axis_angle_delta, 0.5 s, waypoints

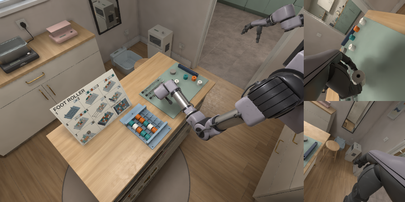R 487 -386 1201, 0 0 -100, 100 0 0, 96, tips 15 -12 123, 26 105 124, 5 106 125, -16 106 122, -40 102 103. L 543 251 912, 31 10 -95, -44 90 -5, 17, tips 14 -24 124, 22 -69 125, 5 -45 63, -12 -42 56, -28 -40 51. Base. Camera -32 679 1837, 50 -29 -81, -50 -86 0

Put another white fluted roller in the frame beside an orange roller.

right position: 0.0 0.0 0.0; rotation: -0.96 0.22 -0.18 0.1
left position: 1.0 5.0 -1.6; rotation: 0.32 -0.95 -0.01 11.2; gripper: 0.2; thumb: 0.1 -1.2 -0.2; index: -0.1 1.1 -0.2; middle: 0.0 0.0 0.0; ring: 0.0 0.1 0.1; little: 0.0 0.0 0.0
base: 0.0 0.0 0.0
